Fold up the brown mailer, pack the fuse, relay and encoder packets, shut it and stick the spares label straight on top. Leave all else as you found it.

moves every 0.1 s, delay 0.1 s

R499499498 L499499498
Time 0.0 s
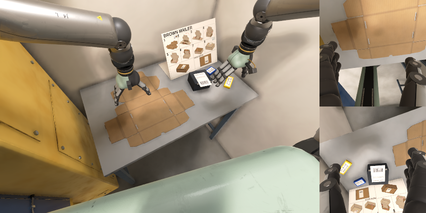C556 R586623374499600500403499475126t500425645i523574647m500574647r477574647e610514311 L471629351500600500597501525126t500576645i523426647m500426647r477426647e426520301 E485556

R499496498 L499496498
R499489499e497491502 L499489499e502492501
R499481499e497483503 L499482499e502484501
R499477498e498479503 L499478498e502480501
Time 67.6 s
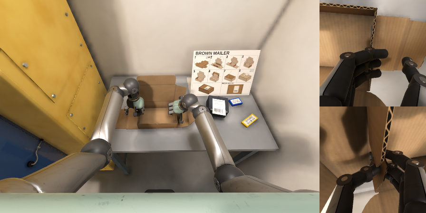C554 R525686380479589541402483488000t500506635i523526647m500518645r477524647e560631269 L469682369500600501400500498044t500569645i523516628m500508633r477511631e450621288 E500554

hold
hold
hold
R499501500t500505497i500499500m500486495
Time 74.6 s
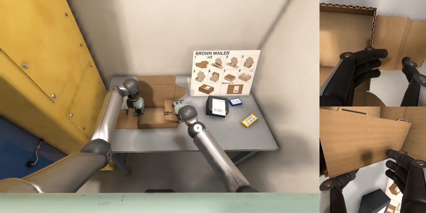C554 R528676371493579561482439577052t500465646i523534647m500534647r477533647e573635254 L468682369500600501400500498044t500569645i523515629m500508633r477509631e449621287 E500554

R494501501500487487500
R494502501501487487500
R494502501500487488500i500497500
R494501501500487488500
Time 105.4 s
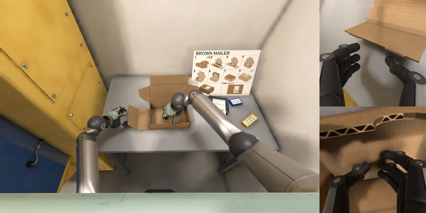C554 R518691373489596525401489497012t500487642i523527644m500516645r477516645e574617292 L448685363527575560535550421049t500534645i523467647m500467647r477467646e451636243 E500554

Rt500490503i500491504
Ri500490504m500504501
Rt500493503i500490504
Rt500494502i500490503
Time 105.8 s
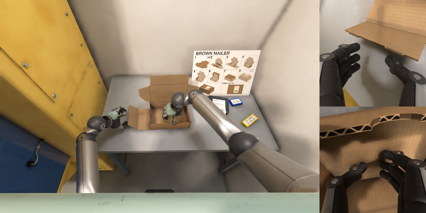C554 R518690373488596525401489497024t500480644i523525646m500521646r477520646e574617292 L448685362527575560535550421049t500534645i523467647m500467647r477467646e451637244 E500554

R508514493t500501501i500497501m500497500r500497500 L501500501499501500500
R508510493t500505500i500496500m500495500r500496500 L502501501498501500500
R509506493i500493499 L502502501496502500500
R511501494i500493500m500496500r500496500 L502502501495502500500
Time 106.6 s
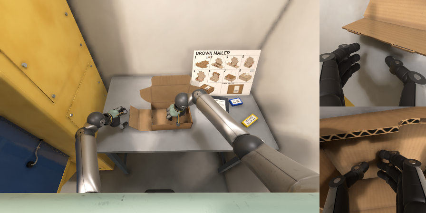C554 R524690370491597525400493494013t500484644i523521646m500515646r477515646e577617290 L448687362529580552532543415049t500534645i523467647m500467647r477467646e450636248 E500554

R503509498t500512495i500494498m500493498r500494498 L501503500495502499500
R503512498500499499500t500492504i500494502m500504502r500504502 L500503501495502499500
R504513498t500488505i500494503 L505502501496502500500
R505514497i500494504r500506502 L513502501
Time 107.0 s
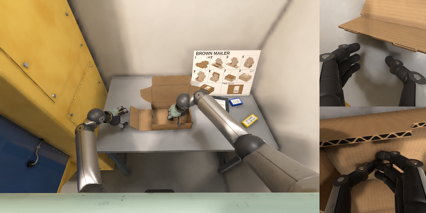C554 R525691371490596525401491493002t500492642i523518643m500511645r477511645e579617290 L449688363532583545530537412049t500534645i523467647m500467647r477467646e450635255 E500554

R506515497i500494504 L517500501
L513494501
Rt500497501i500496505 L510488502
Rt500497501i500497505 L510485502
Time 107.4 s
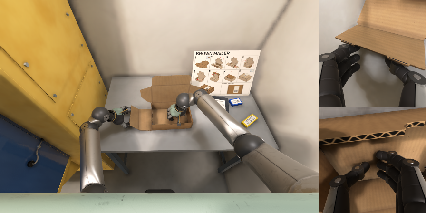C554 R524691372489596524401490493013t500485645i523515644m500515647r477515647e578617291 L454687364532584544529536411049t500534645i523467647m500467647r477467646e451635256 E500554

L514481501
Rt500499500 L521476502
Ri500499505 L526475502e508499502
Ri500500505 L527478502e501500502
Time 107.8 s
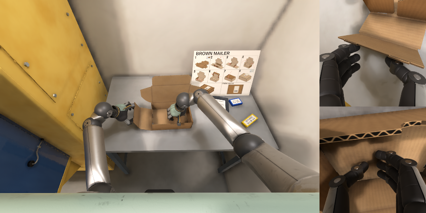C554 R524690372489597523401490493015t500483645i523514646m500515647r477515647e578617292 L461678365532584545529536411049t500534645i523467647m500467647r477467646e457634257 E500554

L525483502e499500502
Ri500500504 L525486503e500499502
L524489503e502499501
Ri500501504 L522491502t500501500
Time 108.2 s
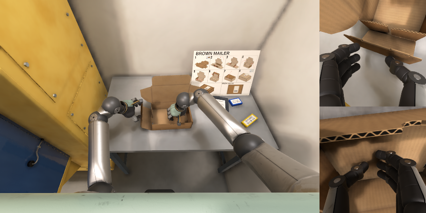C554 R524690372488597523401490493015t500483645i523514647m500515647r477515647e578617292 L471670365531584545529536411049t500534645i523467647m500467647r477467646e456634257 E500554

L510496501501500500500
Ri500502504 L489503499504498500500t500501501
L474511498506497500500t500501501
L471518498506497500500
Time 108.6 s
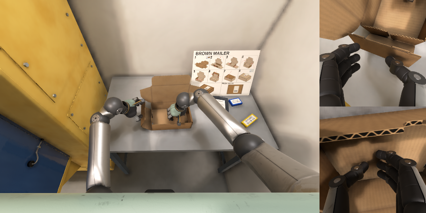C554 R524690372488597523401490492015t500483645i523514647m500515647r477515647e577617292 L471670365530582548531540413050t500534645i523467647m500467647r477467646e454635255 E500554

Ri500502503 L474523498506497500500t500501500
L480526498506497500500
L489525498506498500500
Ri500503504 L497521499505498501500
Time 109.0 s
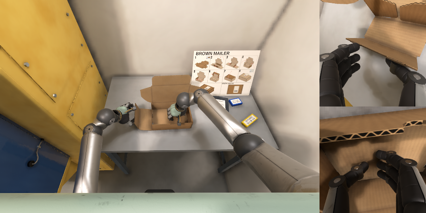C554 R524690372488597523401490493015t500483645i523515646m500515647r477515647e578617292 L461679364529577557534547419051t500535645i523466647m500467647r477467646e445637246 E500554

L501515499503498501500t500499500
L502507500
Li500503500
Ri500503504 Li500504500
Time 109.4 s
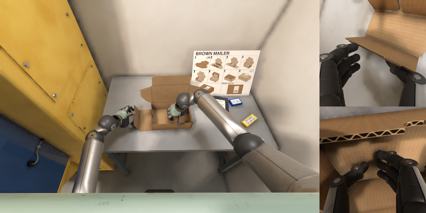C554 R524690372489597523401490493015t500483645i523515646m500515647r477515647e578617292 L460684364527575561536551422050t500535645i523464647m500467647r477467646e442637241 E500554

Li500505500
L500501501t500496500i500501500m500504500r500503500
L494500501t500493500m500507500r500507500
L488499501t500495500i500500499m500505500r500510500
L483498500t500494500m500505500r500505500
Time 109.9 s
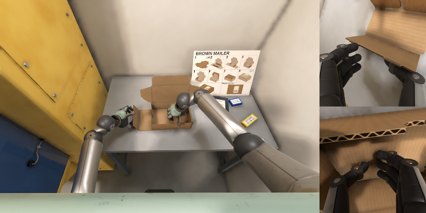C554 R524690372488597523401490493015t500483645i523516646m500515647r477515647e578617292 L458684363527575561536551422043t500531645i523464647m500471647r477471646e441637241 E500554

Ri500503505 L483495500t500494500m500505500r500505500
L485489501t500497499i500501500m500502500r500501500
L489485501501503502500t500490497i500507500m500505499r500505499
L493485501502507505500t500498500i500503501m500502500r500502500
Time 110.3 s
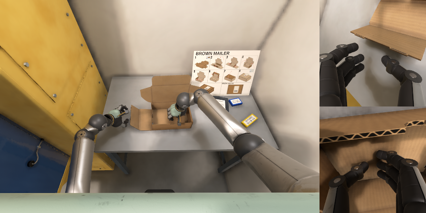C554 R524690372488597523401490493015t500483645i523515646m500515647r477515647e578617292 L450681363527575561535551421033t500526645i523465646m500475647r477476646e439637242 E500554

L496488501503512508500i500505500r500501500
L499489501504516511500i500504500
L501490501505519513500i500505500
L502490502506521514500i500505500
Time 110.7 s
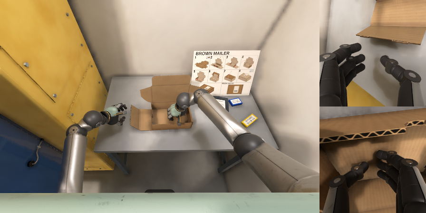C554 R524690372488597523401490492015t500483645i523515646m500515647r477515647e578617292 L448675363529575559511559420030t500524645i523471646m500477647r477478646e434636244 E500554

L504490502507522515500i500504500
L506491501507523516500i500504500
L507492501507524516500i500504500
L507494501507525516500
